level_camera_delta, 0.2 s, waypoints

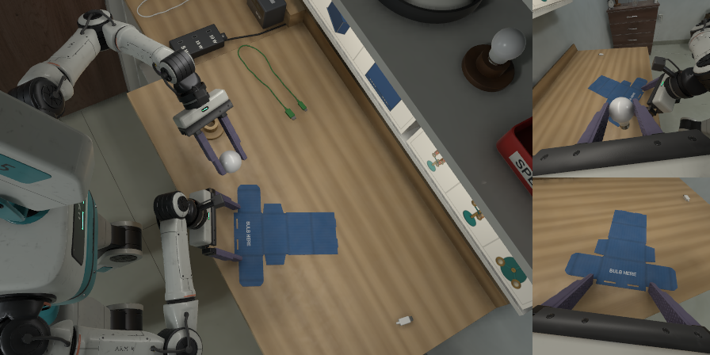R 56 1357 399, 58 81 3, 5 0 -100, 128. L 36 1197 525, 50 64 -58, -76 0 -65, 53. Base. Camera 1373, 9 92 38, 100 -10 0

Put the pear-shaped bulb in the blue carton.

R500480500500500499501 L500501500500500500492 B500500500
